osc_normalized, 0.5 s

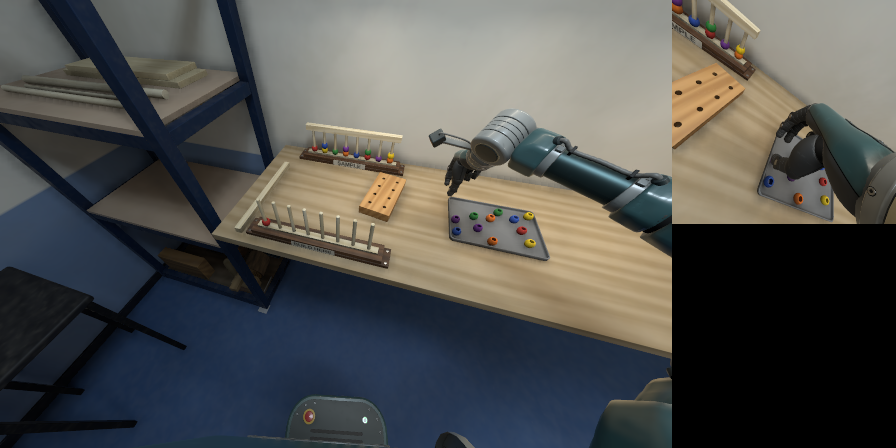R 618 -286 1023, 0 -1 -100, 96 -28 0, 26, tips 15 27 124, 24 67 125, 6 67 125, -10 40 66, -22 39 60. Base. Camera 131 -1 1419, 65 4 -76, 5 -100 0

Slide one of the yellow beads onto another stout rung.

[0.090, -0.719, -0.218, -0.002, -0.002, -0.024, 0.46, 0.000, 0.000, 0.000, 0.000, 0.000, 0.000, 0.000, 0.000, 0.000, 0.000, 0.000, 0.000, 0.000, 0.000, 0.000, 0.000, 0.000, 0.000]
